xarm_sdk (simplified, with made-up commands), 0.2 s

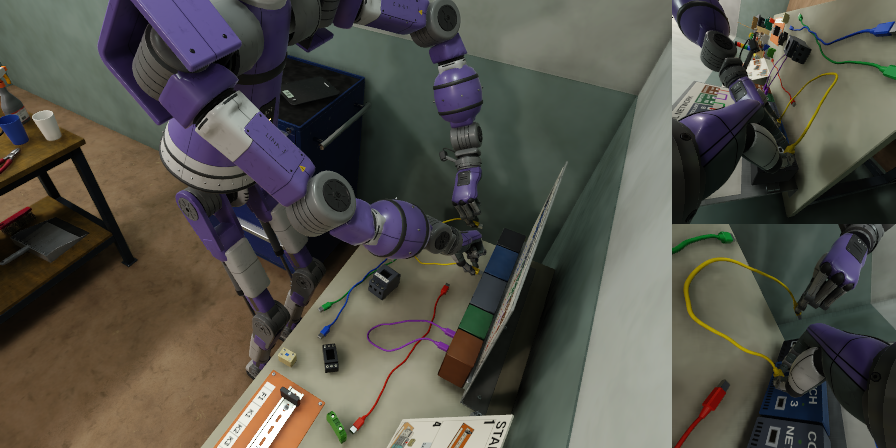R 522 163 731, 57 5 -82, 1 100 6, 1, tips 17 36 124, 16 58 125, 7 45 63, -11 43 56. L 472 290 761, 57 -3 -82, 1 100 -2, 1, tips 15 -35 124, 16 -58 125, 7 -45 63, -10 -43 55. Base. Camera 562 -591 1526, -36 62 -70, 85 52 2
right.set_servo_cartesian([522.4, 162.6, 730.9, 175.8, 35.0, 177.2])
right.set_gripper_position(6)
right.move_thumb(16.7, 35.6, 123.7)
right.move_index(16.5, 57.6, 125.2)
right.move_middle(6.7, 45.0, 63.0)
right.move_ring(-10.7, 42.8, 55.9)
left.set_servo_cartesian([471.7, 290.4, 760.8, -178.3, 34.9, -179.5])
left.set_gripper_position(12)
left.move_thumb(15.2, -35.0, 124.0)
left.move_index(15.8, -57.9, 125.1)
left.move_middle(6.5, -44.8, 62.9)
left.move_ring(-10.0, -43.5, 55.5)
base.move(0.0, 0.0, 0.0)

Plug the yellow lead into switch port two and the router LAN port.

right.set_servo_cartesian([526.1, 162.5, 731.8, 175.9, 35.2, 177.2])
right.set_gripper_position(1)
right.move_thumb(17.2, 58.8, 114.0)
right.move_index(20.9, 33.4, 114.1)
right.move_middle(6.7, 45.1, 63.0)
right.move_ring(-10.8, 42.9, 55.8)
left.set_servo_cartesian([471.9, 290.3, 760.7, -178.3, 34.9, -179.5])
left.set_gripper_position(5)
left.move_thumb(16.8, -48.1, 120.0)
left.move_index(17.6, -45.3, 120.6)
left.move_middle(6.4, -44.7, 63.6)
left.move_ring(-10.0, -43.5, 55.4)
base.move(0.2, 0.0, 0.0)
